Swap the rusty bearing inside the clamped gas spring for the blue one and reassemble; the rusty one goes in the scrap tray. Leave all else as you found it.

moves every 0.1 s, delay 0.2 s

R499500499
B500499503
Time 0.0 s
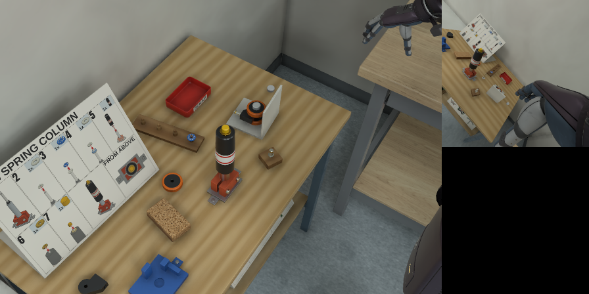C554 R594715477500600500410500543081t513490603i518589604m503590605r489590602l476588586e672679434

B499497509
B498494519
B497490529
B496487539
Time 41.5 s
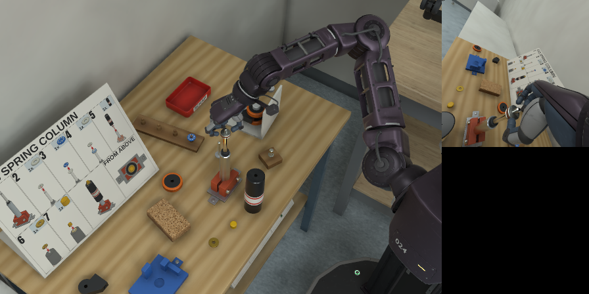C554 R501761448500600500405500470018t513518590i514561591m505537563r492534555l482533550e584717484

Rt501505500i501495500
Ri500495500
Ri500495500
Ri500495500
Rt500497500i501495500
Rt500498500i500499500
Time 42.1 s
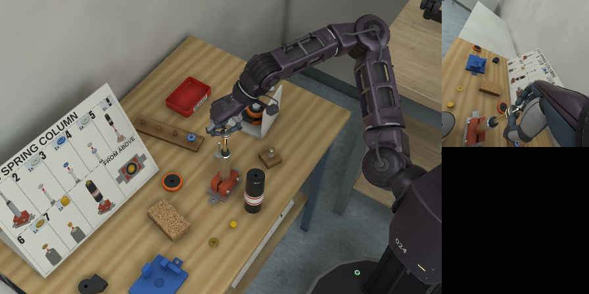C554 R501761448500600500405500470012t514522590i514557591m505537563r492534555l482533550e584717484

Rt500501499i500499499m500500499r500500499l500500499
Rt500504499i500497498m500500497r500500497l500500498
Rl501500498
Rt501504499i501496499m500500497l501500498
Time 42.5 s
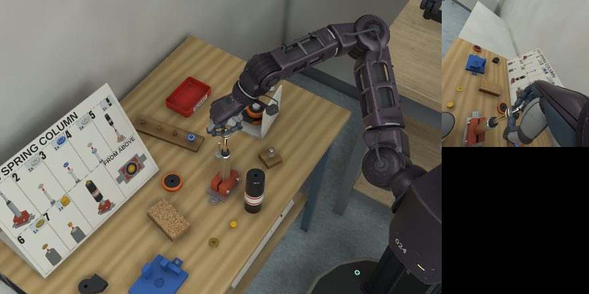C554 R501761448500600500405500470012t514521590i515554591m505537562r492534555l482533550e584717484

R500498499i501495499m500500497r500500498l501500498
R500494499r500500498
R500490498t500503498m500500497r500500498l500500498
R500487498
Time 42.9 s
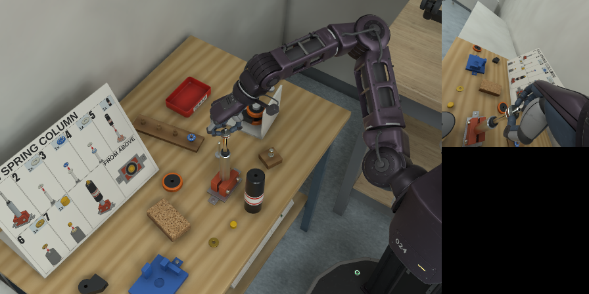C554 R501761449500600500405500470011t515522591i515554592m505537559r492534552l483533547e584717484

R500483498m500500498r500501498l500501498e500494497
R500479497
R499479491
R497483482
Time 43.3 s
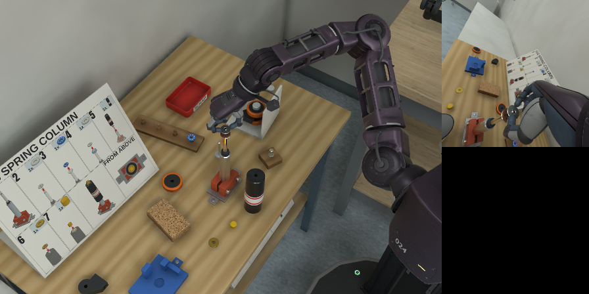C554 R501757449500600500405500470011t515522591i515554592m505537556r492533550l482533545e584716484

R495494470m500500499r500501499l500501499
R494508459
R493523454
R494536455
